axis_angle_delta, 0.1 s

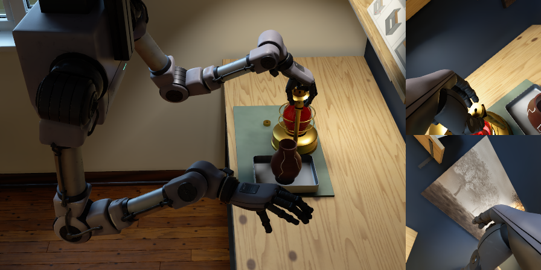R 505 -220 301, 65 -25 -72, 72 -12 69, 96, tips 15 -12 123, 26 105 124, 5 106 125, -16 106 122, -40 102 103. L 553 361 233, 0 -1 -100, -100 -6 0, 28, tips 15 -25 124, 22 -68 126, 5 -67 125, -11 -40 62, -27 -38 56. Base. Camera 430 -1086 1230, -10 78 -62, 99 11 -2

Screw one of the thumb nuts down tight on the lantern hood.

right position: 0.0 0.0 0.0
left position: 0.0 -0.1 0.0; rotation: 0.05 -0.02 1.00 12.1; gripper: 1.6; thumb: 0.0 -0.6 0.0; index: -0.1 0.7 -0.1; middle: 0.0 0.5 0.0; ring: 0.0 0.0 0.4; little: 0.0 0.0 0.3
base: 0.0 0.0 0.0
